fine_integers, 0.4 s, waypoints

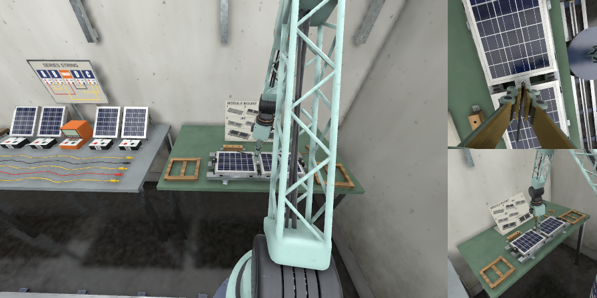R 484 -467 932, 3 1 -100, -47 88 0, 5. Base. Camera 45 156 1605, 59 -49 -64, -64 -77 0
48409,-46715,93173,-7513,30166,66,507,0,0,0

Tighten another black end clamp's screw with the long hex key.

48489,-46605,93456,-8469,29997,17,5,5,6,-4
